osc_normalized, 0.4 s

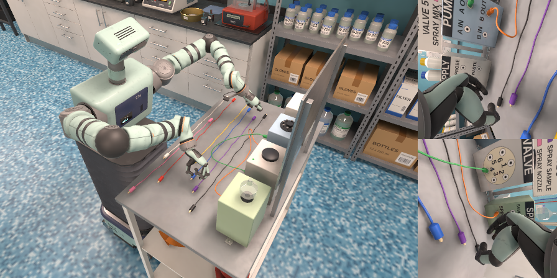R 510 -93 68, 6 -50 -86, 99 13 0, 12, tips 14 22 90, 15 57 91, 5 36 62. L 507 425 70, 6 50 -86, -99 13 0, 12, tips 15 -22 90, 14 -57 92, 5 -37 62. Base. Camera 886 -606 864, -39 62 -68, 84 54 1

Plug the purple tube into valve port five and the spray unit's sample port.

[0.001, -0.035, -0.199, 0.007, -0.009, -0.186, 0.69, 0.000, 0.000, 0.000, 0.000, 0.000, 0.000, 0.000, 0.000, 0.000, -0.001, 0.046, -0.196, -0.005, -0.002, 0.176, 0.70, 0.000, 0.000, 0.000, 0.000, 0.000, 0.000, 0.000, 0.000, 0.000, 0.000, 0.000, 0.000]
